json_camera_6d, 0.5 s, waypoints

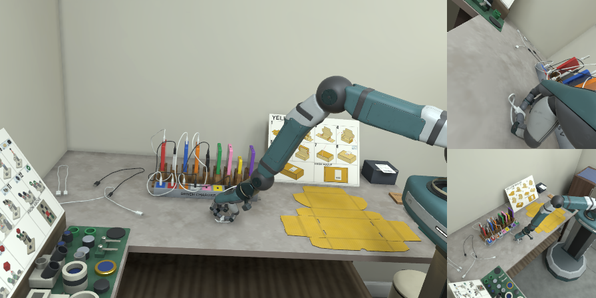R -1 249 1318, -9 87 48, -88 -29 37, 2, tips 18 35 106, 18 59 108, 6 45 63. Base. Camera 707, 10 -93 -37
{"arm": {"position": [-0.001, 0.249, 1.318], "rotation": [-0.466, 0.387, -0.796, -0.880, -0.291, 0.374], "gripper": 0.002, "thumb": [0.018, 0.035, 0.106], "index": [0.018, 0.059, 0.108], "middle": [0.006, 0.045, 0.063]}, "base": [0.000, 0.000, 0.000]}

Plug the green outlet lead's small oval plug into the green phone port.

{"arm": {"position": [-0.004, 0.247, 1.322], "rotation": [-0.230, 0.632, -0.740, -0.971, -0.201, 0.131], "gripper": 0.000, "thumb": [0.018, 0.041, 0.103], "index": [0.019, 0.053, 0.105], "middle": [0.006, 0.045, 0.063]}, "base": [0.000, 0.000, 0.000]}
